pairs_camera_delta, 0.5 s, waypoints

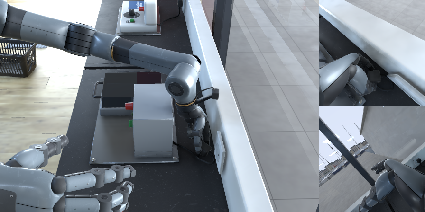R -90 71 472, 58 -20 79, 79 36 -50, 96, tips 17 -13 122, 29 106 123, 6 107 125, -18 107 121. L 123 120 1065, 9 100 3, -31 5 -95, 15, tips 12 -26 122, 26 -71 124, 6 -44 70, -13 -40 62. Camera 758, 1 -81 -59

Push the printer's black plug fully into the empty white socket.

R: position x=+0 y=+0 z=+0 | L: position x=-7 y=-9 z=-6 rotation rx=+3.4 ry=+3.4 rz=+3.7 grip=-15 thumb thumb_x=+12 thumb_y=-40 thumb_z=-19 index index_x=-3 index_y=+42 index_z=-22 middle middle_x=+0 middle_y=+0 middle_z=-5 ring ring_x=+0 ring_y=-1 ring_z=-4
